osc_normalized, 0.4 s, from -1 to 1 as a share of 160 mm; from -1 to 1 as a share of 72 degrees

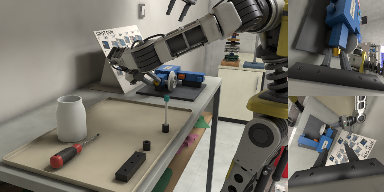R 440 20 334, 18 39 -90, 44 79 43, 54. L 440 141 63, -35 -73 -59, -68 -24 70, 25. Base. Camera -328 1050 391, 64 -70 -31, -74 -68 1

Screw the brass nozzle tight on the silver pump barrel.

[0.000, 0.000, 0.000, 0.000, 0.000, 0.000, 0.02, -0.009, 0.003, 0.000, 0.188, -0.516, -0.002, 1.00, 0.000, 0.000, 0.000]
